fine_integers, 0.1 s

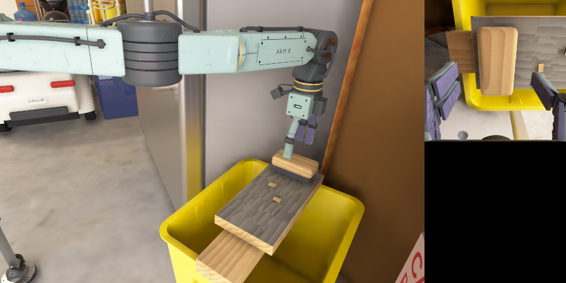R 896 -137 492, 0 -1 -100, -87 -50 1, 93. Camera 454 -626 845, 34 81 -48, 92 -38 2
89562,-13744,49233,27127,-15695,47,9266

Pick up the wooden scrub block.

89626,-14190,46533,27117,-15699,98,8193
